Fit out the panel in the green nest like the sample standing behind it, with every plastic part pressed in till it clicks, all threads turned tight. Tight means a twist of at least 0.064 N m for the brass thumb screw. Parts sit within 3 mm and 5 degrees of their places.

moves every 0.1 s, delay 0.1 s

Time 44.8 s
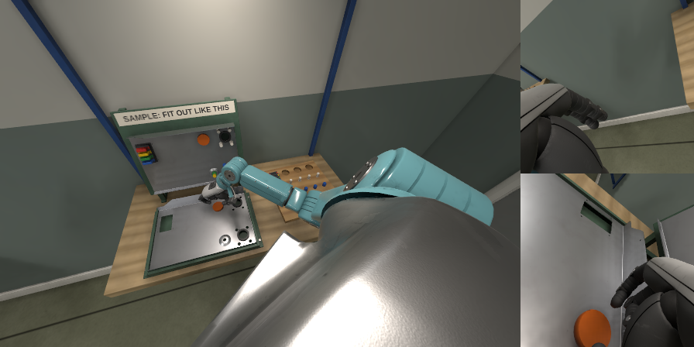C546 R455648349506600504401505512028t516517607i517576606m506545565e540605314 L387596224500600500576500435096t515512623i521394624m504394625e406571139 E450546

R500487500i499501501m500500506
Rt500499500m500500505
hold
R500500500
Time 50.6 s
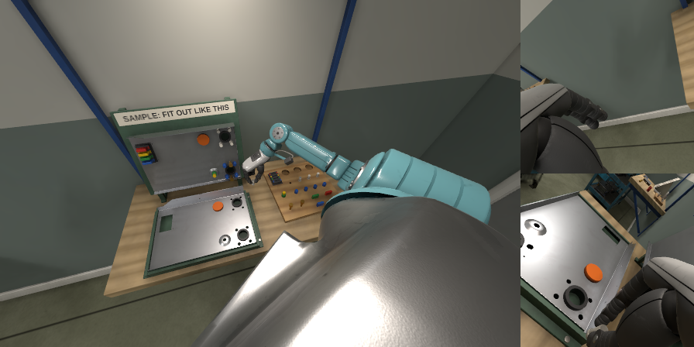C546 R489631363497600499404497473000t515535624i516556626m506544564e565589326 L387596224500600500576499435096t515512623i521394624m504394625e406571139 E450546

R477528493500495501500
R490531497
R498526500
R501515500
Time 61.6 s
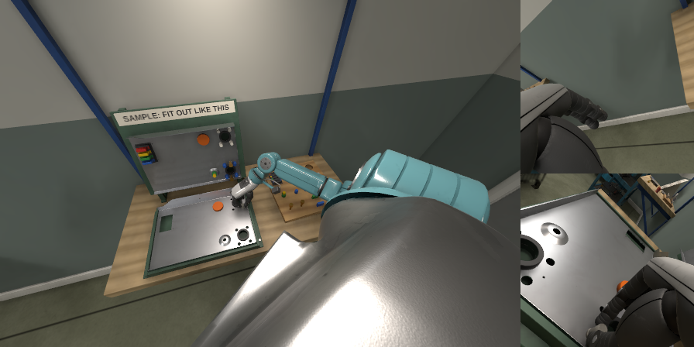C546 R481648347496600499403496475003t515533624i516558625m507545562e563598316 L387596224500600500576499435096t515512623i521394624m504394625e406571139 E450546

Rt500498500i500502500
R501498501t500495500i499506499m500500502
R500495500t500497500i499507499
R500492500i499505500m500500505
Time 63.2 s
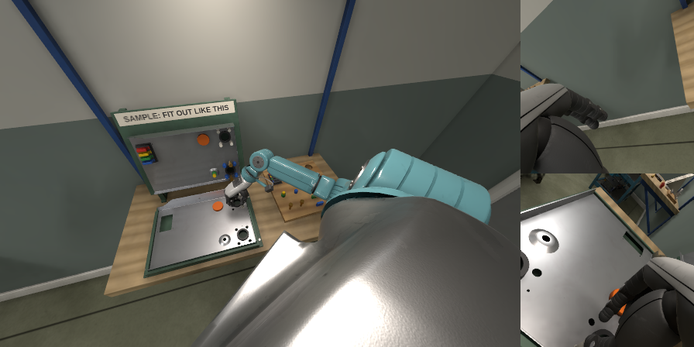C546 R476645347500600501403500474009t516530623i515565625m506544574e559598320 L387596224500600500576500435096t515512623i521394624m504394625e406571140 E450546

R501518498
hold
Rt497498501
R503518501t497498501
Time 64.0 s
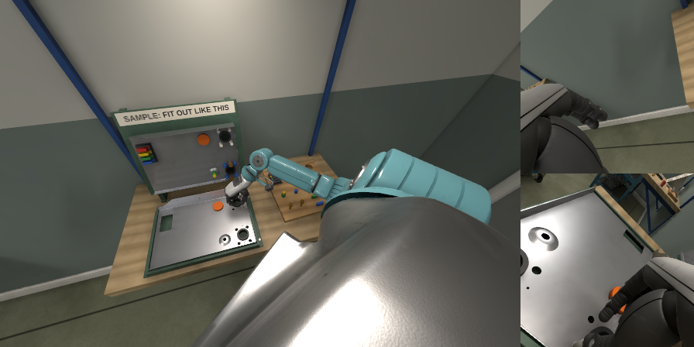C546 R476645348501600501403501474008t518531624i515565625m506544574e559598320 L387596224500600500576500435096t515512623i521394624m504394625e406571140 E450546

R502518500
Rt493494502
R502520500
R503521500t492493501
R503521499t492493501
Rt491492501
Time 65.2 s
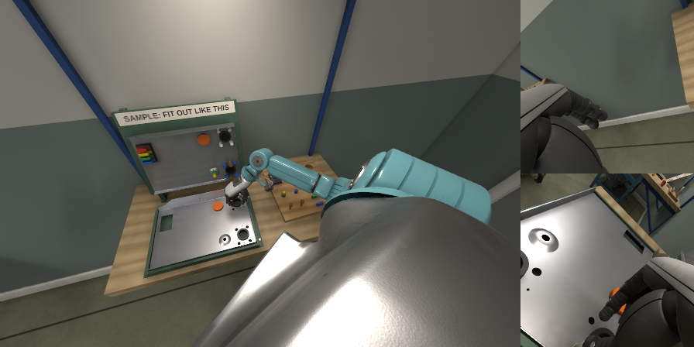C546 R476645347501600501403501474012t515529624i515567625m506544574e559598320 L387596224500600500576500435096t515512623i521394624m504394625e406571140 E450546

R516483508500502502500t500496500
R530488515500504501500t506505500
R542496522500506501500t507507499
R547500527500507500500t505506499e528488493
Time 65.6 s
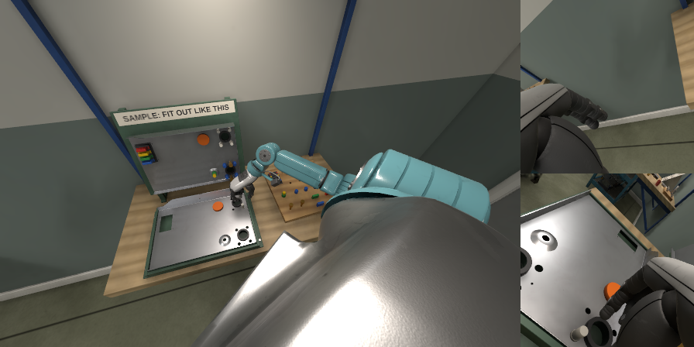C546 R486640352500600500402500479021t512520625i515568625m506544574e569593319 L387595224500600500576500435096t515512623i521394624m504394625e406571139 E450546

R548500527500507500500e524489492
R548501526500507500500
R548501526500507500500
R547500526500507499500
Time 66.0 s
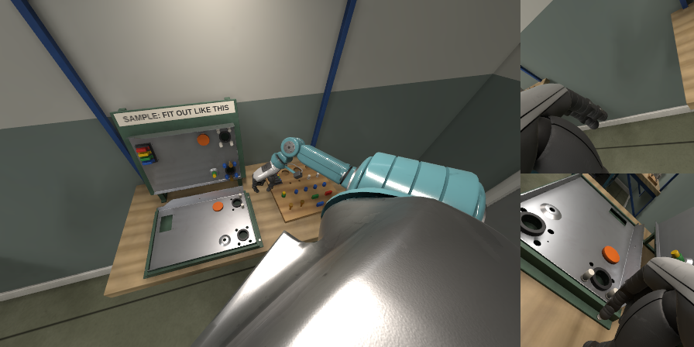C546 R504640362499600500401499488017t515524624i515568625m506544574e577590317 L387596224500600500576500435096t515512623i521394624m504394625e406571139 E450546

R547500526500507499500
R547501526500508499500
R547501526500508499500
R547500526500507500500
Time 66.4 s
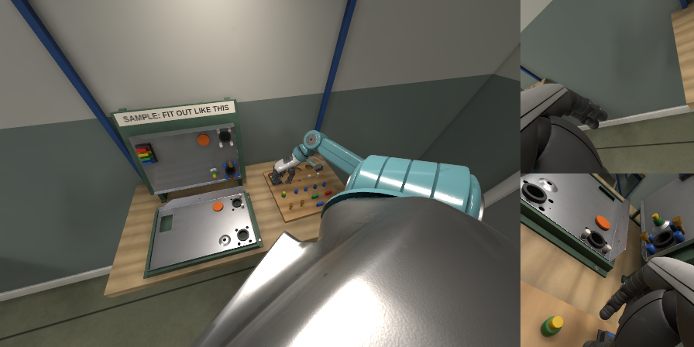C546 R525641373500600500400500499017t515524624i515568625m506544574e582586315 L387596224500600500576499435096t515512623i521394624m504394625e406571139 E450546

R548500526500507500500
R548501526500507499500
R545501525500507499500
R535504520501506499500
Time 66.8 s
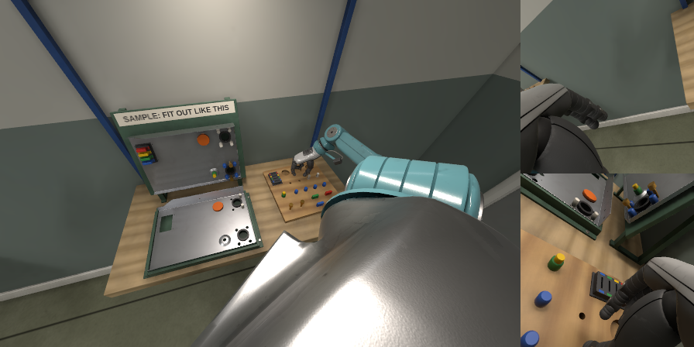C546 R545641384499600499400499510017t515524624i515568625m506544574e584582317 L387596224500600500576500435096t515512623i521394624m504394625e406571139 E450546

R524507513501504499500
R512506507
hold
R500500500
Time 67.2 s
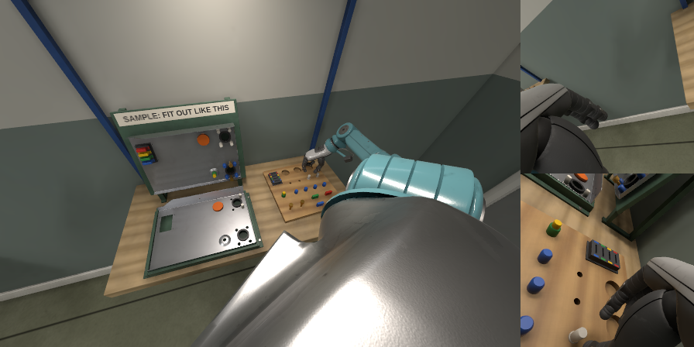C546 R557643391500600500401499516017t515524624i515568625m506544574e581580321 L387596224500600500576500435096t515512623i521394624m504394625e406571139 E450546

hold
R500502499t500501500i500498500
R499511496t500503500i500496500
R498518493i500496500
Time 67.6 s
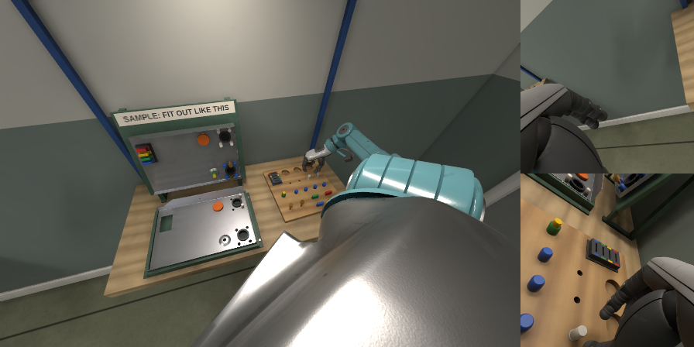C546 R557643390500600500401500516016t515525624i515568625m506544574e582580321 L387596224500600500576500435096t515512623i521394624m504394625e406571139 E450546

R499517494t500503500i500495500
R500511498t500503500i500495500
R500505500t500503500i500495500
Rt500503500i501495500
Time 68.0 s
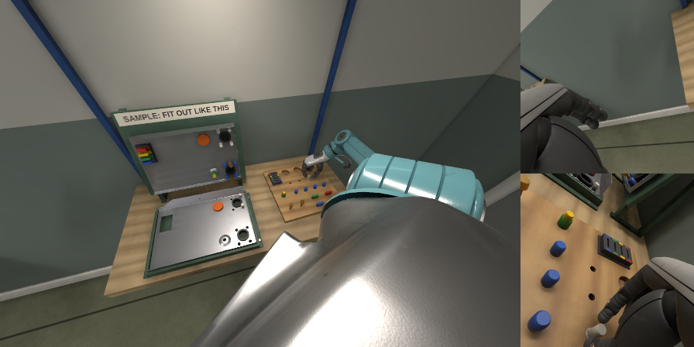C546 R556649388500600500401500516009t515529624i515562625m506544574e580583320 L387596224500600500576500435096t515512623i521394624m504394625e406571139 E450546

Rt500503500i501495500
R500499500t500503500i501495500
R500492500t499504500i500495500
R500482500t500504500i500497500
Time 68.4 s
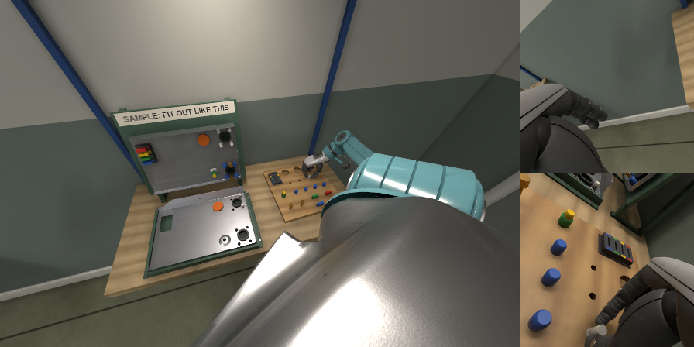C546 R556649388500600500401500516004t515532624i516556626m506544574e581583320 L387596224500600500576499435096t515512623i521394624m504394625e406571139 E450546

R500470500t500503499i500496498
R496463498500499500500t501506498i501492497m500500497
R482467493499496501500t501509497i502489496
R467476488499494501500t501510497m500500497
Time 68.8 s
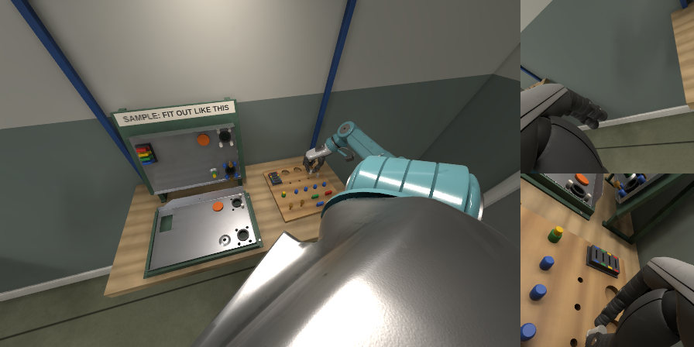C546 R556638388500600501401500515002t515532624i516555625m506544574e585580318 L387596224500600500576499435096t515512623i521394624m504394625e406571139 E450546

R457487484500493501500t501511496i502489495m500500497
R452496482500493501500t501513496i502487495m500500497e498504500
R451500482500492501500m500500497
R451501482500491501500m500500497
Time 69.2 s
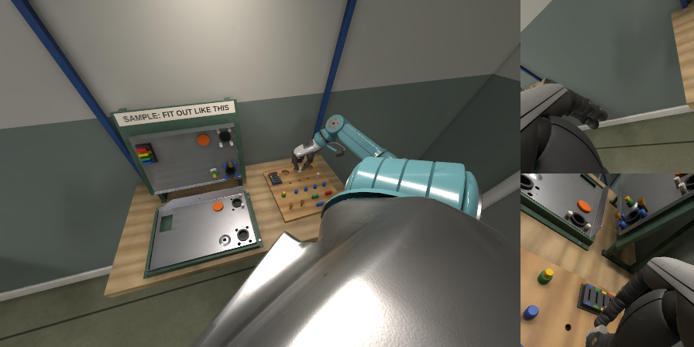C546 R536631381499600500400499504001t515533624i516554625m506544569e585580318 L387596224500600500576499435096t515512623i521394624m504394625e406571139 E450546

R450500482500491501500t502512496m500500497
R450500481499492502500
R451500481499492502500m500500497
R451500482500491501500
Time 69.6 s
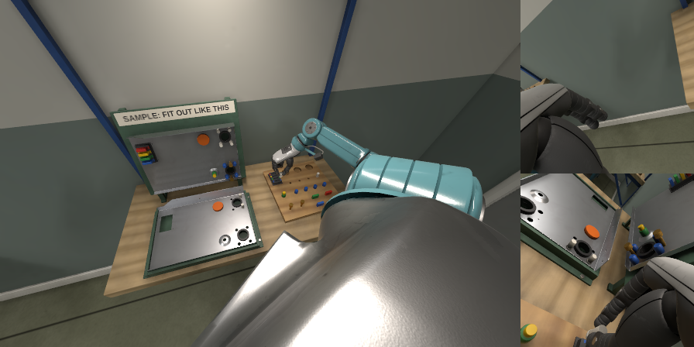C546 R517631374499600500400499493001t515533624i516554625m506544566e581582320 L387596224500600500576499435096t515512623i521394624m504394625e406571139 E450546

R451500482500491501500
R451500482500492501500m500501498
R450500483500492502500
R450500484500492502500
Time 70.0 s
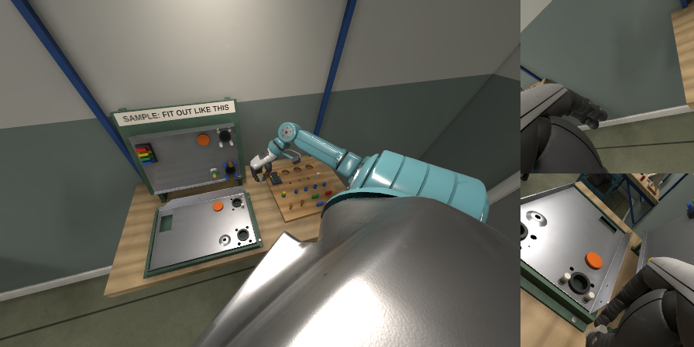C546 R493631365498600499402498479001t515533624i516554625m506545563e568586327 L387596224500600500576499435096t515512623i521394624m504394625e406571139 E450546

R450501485500492501500
R452503486500492501500
R462515489500494501500
R475528493500496501500
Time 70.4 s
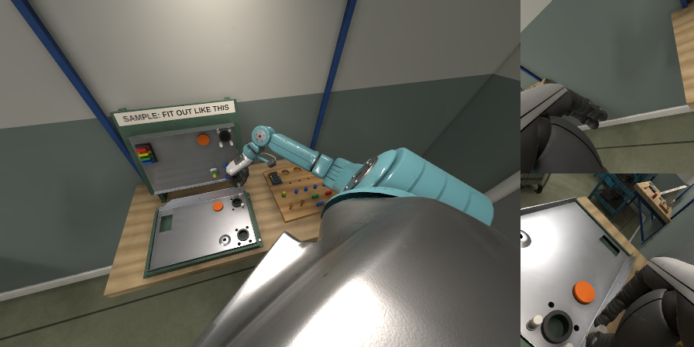C546 R472632359496600499406496467002t515533624i516554625m506545563e552591329 L387596224500600500576499435096t515512623i521394624m504394625e406571139 E450546

R489531497
R497526499500499500500
R501515500
R501505500
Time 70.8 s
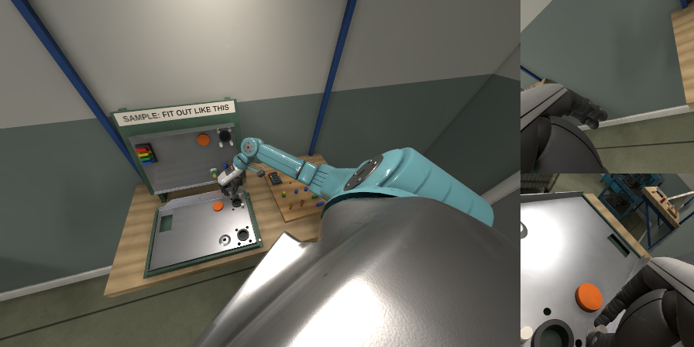C546 R467644357496600498407496464002t515533624i516554625m506545563e547594327 L387596224500600500576499435096t515512623i521394624m504394625e406571139 E450546

hold
hold
R498504501498500498500
R497507502496500496500
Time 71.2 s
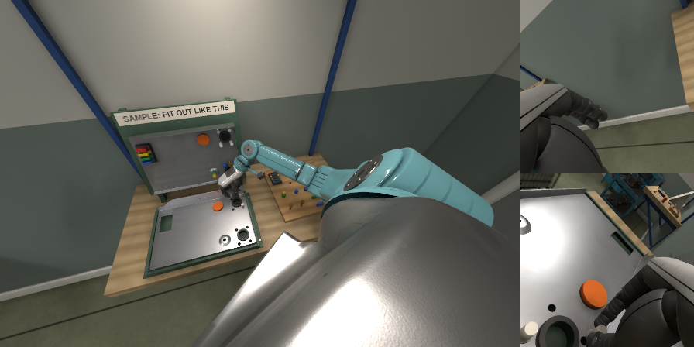C546 R468645357496600499407496464002t515533624i516554625m506545563e547594327 L387596224500600500576499435096t515512623i521394624m504394625e406571139 E450546

R498507501496500497500
R499506500
R500506499
R500505500
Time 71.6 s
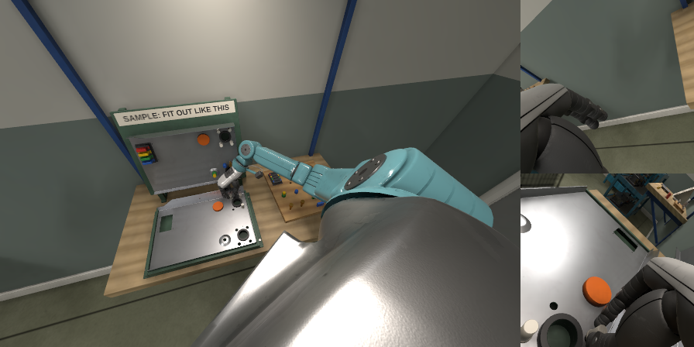C546 R467648357500600494407498464002t515533624i516554625m506545563e543594328 L387596224500600500576499435096t515512623i521394624m504394625e406571139 E450546

hold
hold
hold
R501500500t501506499i501494498
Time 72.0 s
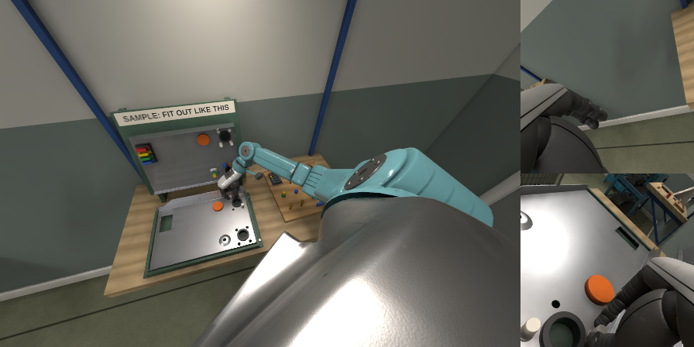C546 R467649357500600494407498464002t515533624i516554625m506545563e543595328 L387596224500600500576500435096t515512623i521394624m504394625e406571139 E450546

R502500501500501500500t500501500i500499500
R502500501t500499500i500501500
R503500501500500500500t500499500i500501500
R502500501t500498499i500501499
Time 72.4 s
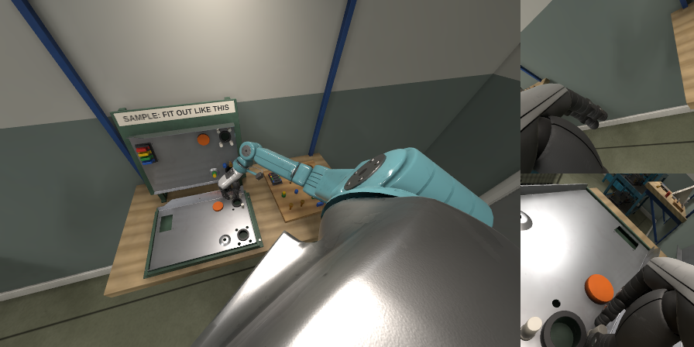C546 R468648358500600494406498465004t515532624i516556626m506545563e544595328 L387596224500600500576499435096t515512623i521394624m504394625e406571139 E450546

R501499501t500497500i500502499
R500495500t500496500i499508499m500499504
R500491500501500500500t500498501i499509500
R500489500503500500500i499506500m500499508
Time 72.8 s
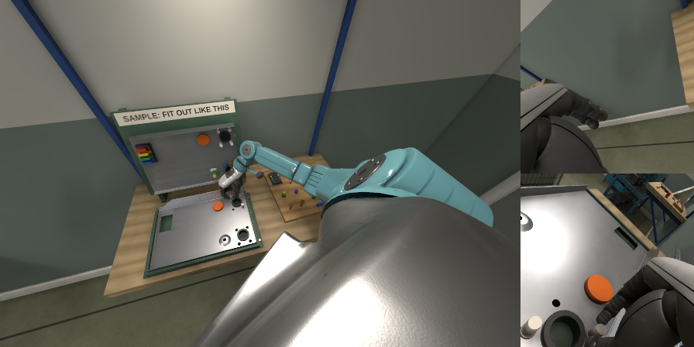C546 R468647358500600494406498465009t515529624i516562625m506544565e544594328 L387596224500600500576499435096t515512623i521394624m504394625e406571139 E450546

R499489499505500500500i500501500m500500505
R492493496504500500500i500499500m500501504
R486497495m500500502
R488500496m500500502
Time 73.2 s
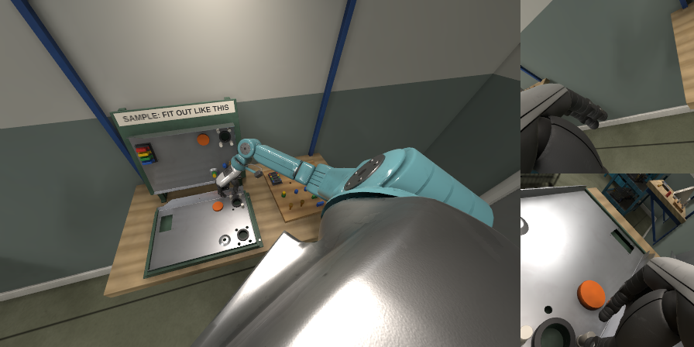C546 R465643357500600500406500465011t515528624i515565625m506544571e544594328 L387596224500600500576500435096t515512623i521394624m504394625e406571139 E450546

R494504498m500500502
R498510499m500500502
R500514499
R502517499m500500501
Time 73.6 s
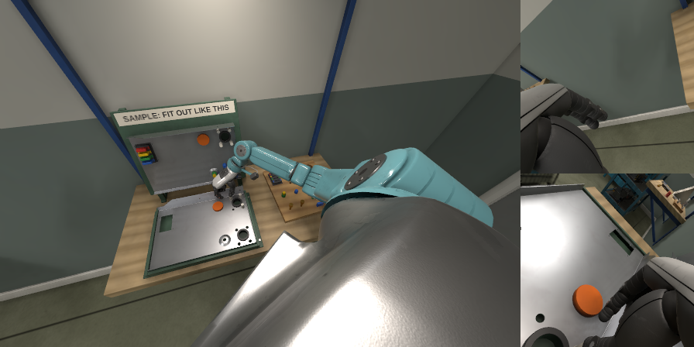C546 R463645357500600500406500465011t516529624i515565625m507544573e543595328 L387596224500600500576500435096t515512623i521394624m504394625e406571139 E450546

R502519499
R502520498
Rt498500501
R502520498499499500500
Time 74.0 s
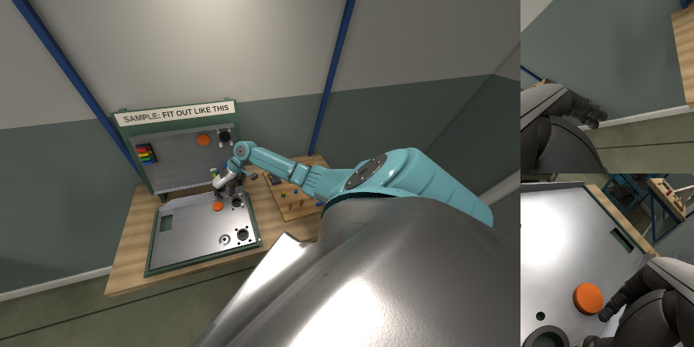C546 R463645357500600501406500465011t517529624i515565625m507544574e542595329 L387596224500600500576500435096t515512623i521394624m504394625e406571140 E450546

Rt497500501
R502518498t497496501i500504500
R501509498t496495501
R501498499t496494501
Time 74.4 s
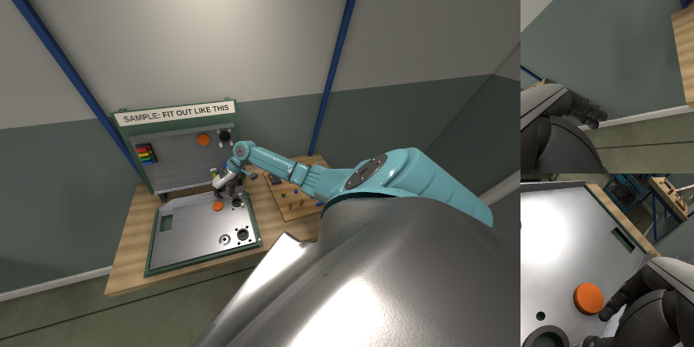C546 R463645357501600501406501465012t516528624i515567625m507544574e542594329 L387596224500600500576500435096t515512623i521394624m504394625e406571140 E450546

R502486501
R505474502500502502500t499496501
R520474505500505501500t502500500
R536480509500508501500t502502499
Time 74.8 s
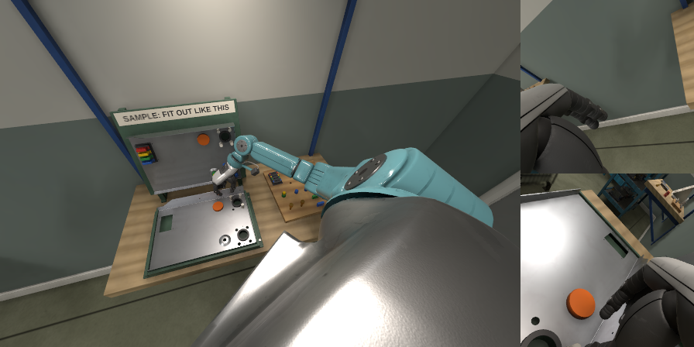C546 R465638357500600500406500467019t513523625i515569625m507544574e545593329 L387595224500600500576500435096t515512623i521394624m504394625e406571139 E450546

R546490512500510500500
R549497514499511500500t501501500
R549500515499511500500
R549500516500511500500e537489488
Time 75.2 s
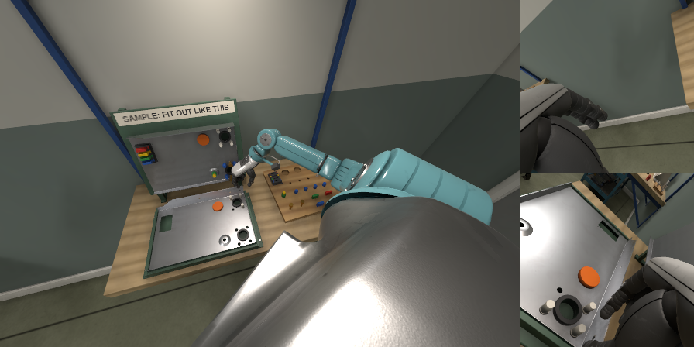C546 R485634362500600500402500481017t515525624i515569625m507544574e562589328 L387595224500600500576500435096t515512623i521394624m504394625e406571139 E450546

R549500517500512500500e533490486
R549501518500512500500
R549501519500511499500
R548501519500511499500
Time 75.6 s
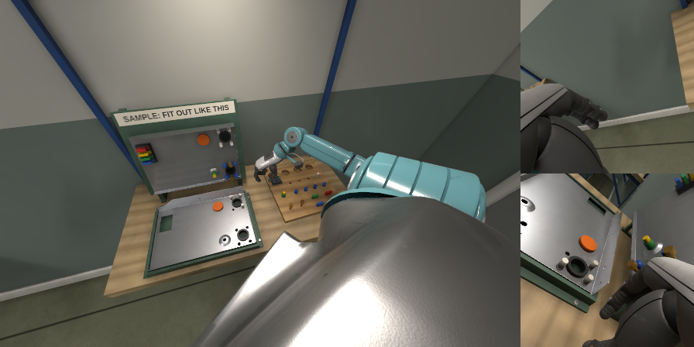C546 R506634370499600500400499499017t515525625i515569625m507544574e577584322 L387596224500600500576500435096t515512623i521394624m504394625e406571139 E450546

R548500519500512499500
R548500518500512500500
R549501518500512500500
R549501518500511499500
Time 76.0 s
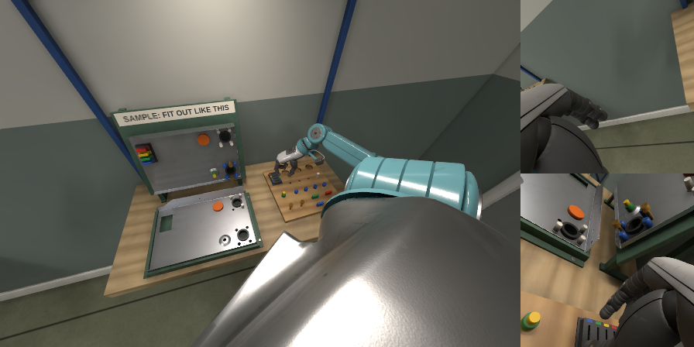C546 R530634379499600500402499519017t515525625i515569625m507544574e586581315 L387596224500600500576499435096t515512623i521394624m504394625e406571139 E450546

R548500519500511499500
R547500519500512499500
R548501519500512499500
R548501519500511499500
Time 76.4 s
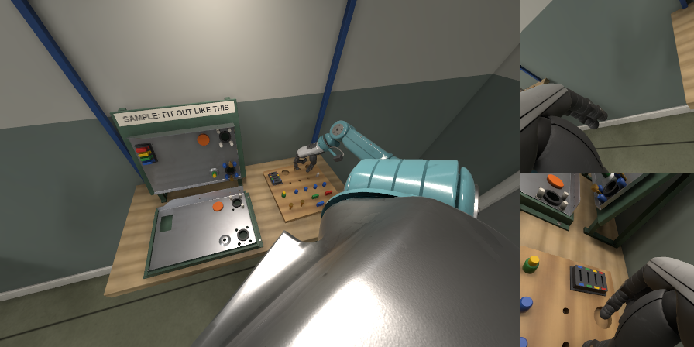C546 R548634386500600500406500533017t515525625i515569625m507544574e589580313 L387596224500600500576499435096t515512623i521394624m504394625e406571139 E450546

R547505518500510499500
R542510516501509499500
R527518511501507500500
R512522505500504499500
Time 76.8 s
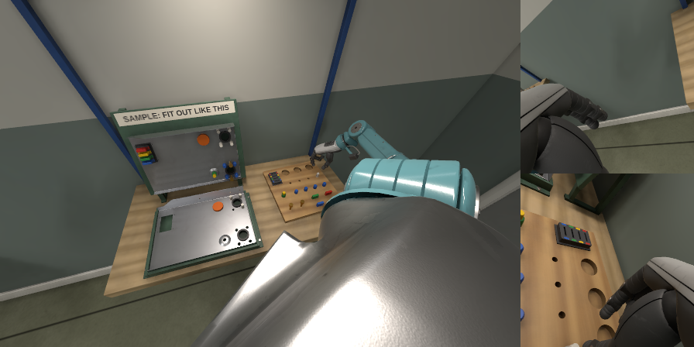C546 R567637393500600500411500546017t515525625i515569625m507544574e588579315 L387596224500600500576500435096t515512623i521394624m504394625e406571139 E450546

R503515502500502499500
R500505500
hold
R500500500
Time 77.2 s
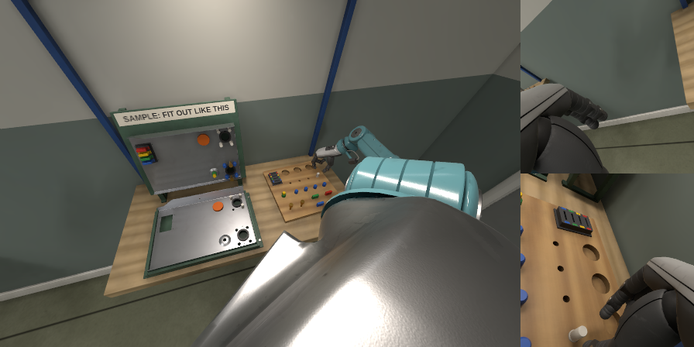C546 R568643394500600500413500549017t515525625i515569625m507544574e586580316 L387596224500600500576499435096t515512623i521394624m504394625e406571139 E450546

R500502500t500503500i500498500
R498510497t500506500i500496500
R496517494i500496500
R497516495t500505500i500496500
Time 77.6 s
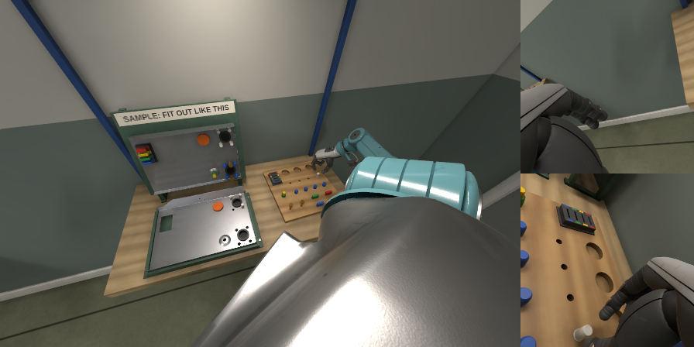C546 R568645393500600500413500549012t515529625i515566625m507544574e586581316 L387596224500600500576499435096t515512623i521394624m504394625e406571139 E450546

R499511498t500505500i500496500
Rt500505500i500496500
R500501500t500505500i500495500
Rt499505500i500495500
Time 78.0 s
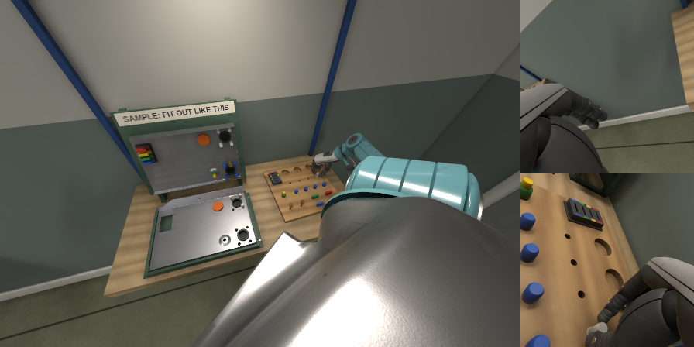C546 R567649392500600500413500549004t516534625i516562625m507544574e584583315 L387596224500600500576499435096t515512623i521394624m504394625e406571139 E450546

R500499500t500505500i501495500
R500492500t500504499i500497499
R499483499t501509497i501492497m500500498
R492475496500499500500t501514494i502487494m500500497
